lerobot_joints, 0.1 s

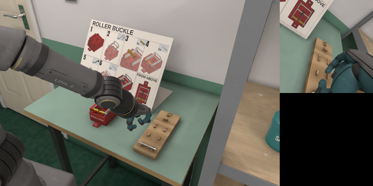R joints -104 5 -148 135 35 16 -39, 356 -228 80, 1 4 -100, 83 -56 -1, 8, tips 15 24 90, 15 55 92, 5 37 62. Torso joints 503. Base. Camera -126 -399 573, 77 27 -58, 33 -95 0
{"j1.pos": -104.3, "j2.pos": 4.5, "j3.pos": -147.8, "j4.pos": 134.8, "j5.pos": 34.9, "j6.pos": 16.1, "j7.pos": -38.7, "grip.pos": 11, "thumb_x.pos": 14.6, "thumb_y.pos": 24.5, "thumb_z.pos": 90.2, "index_x.pos": 14.5, "index_y.pos": 54.5, "index_z.pos": 91.6, "middle_x.pos": 5.5, "middle_y.pos": 36.6, "middle_z.pos": 61.9, "t1.pos": 502.6, "forward.pos": 0.0, "left.pos": 0.0, "turn_left.pos": 0.0}

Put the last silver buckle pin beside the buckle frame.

{"j1.pos": -96.3, "j2.pos": -1.8, "j3.pos": -149.0, "j4.pos": 129.9, "j5.pos": 48.6, "j6.pos": 24.2, "j7.pos": -72.7, "grip.pos": 11, "thumb_x.pos": 14.8, "thumb_y.pos": 24.6, "thumb_z.pos": 91.0, "index_x.pos": 14.3, "index_y.pos": 54.5, "index_z.pos": 91.5, "middle_x.pos": 5.5, "middle_y.pos": 36.6, "middle_z.pos": 62.0, "t1.pos": 502.6, "forward.pos": 0.0, "left.pos": 0.0, "turn_left.pos": 0.0}
